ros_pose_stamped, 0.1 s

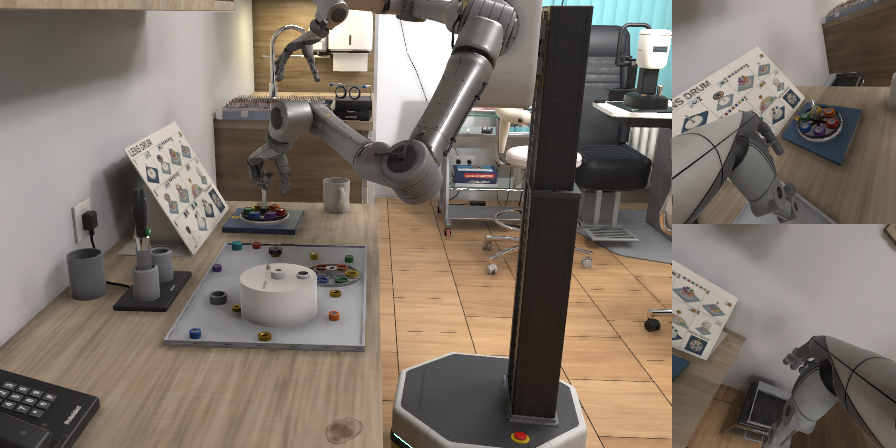R 633 -296 380, 0 0 -100, 100 -8 0, 104, tips 9 -10 133, 25 112 135, 7 113 135, -11 113 131. L 574 210 148, -9 -16 -98, -89 46 0, 28, tips 14 -18 124, 17 -78 124, 7 -47 80, -11 -43 71. Base. Camera 117 1794 574, 18 -94 -30, -98 -19 1
right_pose: {position: {x: 0.6334, y: -0.2960, z: 0.3795}, orientation: {x: 0.736, y: 0.677, z: 0.001, w: 0.000}}
right_gripper: {position: 0.1037}
right_thumb: {thumb_x: 0.0088, thumb_y: -0.0100, thumb_z: 0.1331}
right_index: {index_x: 0.0249, index_y: 0.1122, index_z: 0.1349}
right_middle: {middle_x: 0.0065, middle_y: 0.1127, middle_z: 0.1353}
right_ring: {ring_x: -0.0114, ring_y: 0.1131, ring_z: 0.1313}
left_pose: {position: {x: 0.5737, y: 0.2099, z: 0.1476}, orientation: {x: 0.516, y: -0.852, z: 0.046, w: 0.080}}
left_gripper: {position: 0.0285}
left_thumb: {thumb_x: 0.0142, thumb_y: -0.0182, thumb_z: 0.1238}
left_index: {index_x: 0.0168, index_y: -0.0783, index_z: 0.1236}
left_middle: {middle_x: 0.0071, middle_y: -0.0475, middle_z: 0.0801}
left_ring: {ring_x: -0.0108, ring_y: -0.0434, ring_z: 0.0711}
base: {forward: 0.0000, left: 0.0000, turn_left: 0.000}

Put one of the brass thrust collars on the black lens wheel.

right_pose: {position: {x: 0.6334, y: -0.2957, z: 0.3796}, orientation: {x: 0.736, y: 0.677, z: 0.001, w: 0.001}}
left_pose: {position: {x: 0.5415, y: 0.2558, z: 0.1329}, orientation: {x: 0.494, y: -0.864, z: 0.040, w: 0.090}}
left_gripper: {position: 0.0199}
left_thumb: {thumb_x: 0.0152, thumb_y: -0.0262, thumb_z: 0.1218}
left_index: {index_x: 0.0168, index_y: -0.0753, index_z: 0.1236}
left_middle: {middle_x: 0.0071, middle_y: -0.0475, middle_z: 0.0802}
left_ring: {ring_x: -0.0108, ring_y: -0.0436, ring_z: 0.0708}
